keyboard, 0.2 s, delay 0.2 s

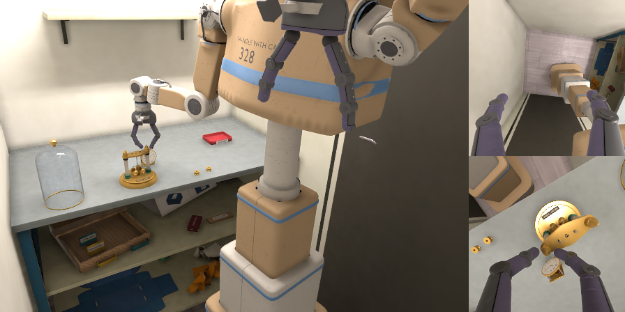R -328 563 1271, 0 100 0, -100 0 -1, 24, tips 0 -21 146, 0 20 147. L 98 138 465, 0 100 0, -64 0 76, 126, tips 0 75 146, 0 -74 147. Base. Camera 1507, 2 43 90, 100 -4 0

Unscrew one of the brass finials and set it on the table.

R> d1 e24
